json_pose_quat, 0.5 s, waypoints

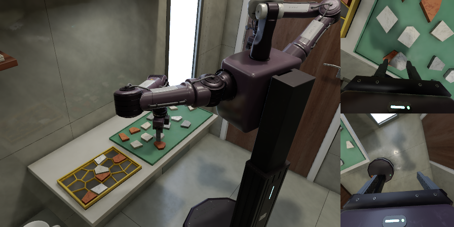R 354 -365 313, 0 0 -100, 0 -100 0, 110. L 308 287 64, 0 -1 -100, 74 -67 0, 51. Base. Camera -572 862 908, 67 -48 -56, -56 -82 3
{"right": {"position": [0.354, -0.365, 0.313], "rotation": [0.001, -1.000, 0.000, 0.001], "gripper": 0.110}, "left": {"position": [0.308, 0.287, 0.064], "rotation": [0.003, 0.915, 0.404, -0.001], "gripper": 0.051}, "base": [0.000, 0.000, 0.000]}

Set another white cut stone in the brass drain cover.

{"right": {"position": [0.355, -0.366, 0.313], "rotation": [0.000, -1.000, 0.000, 0.000]}, "left": {"position": [0.285, 0.418, 0.062], "rotation": [0.002, 0.757, 0.654, -0.002], "gripper": 0.041}}
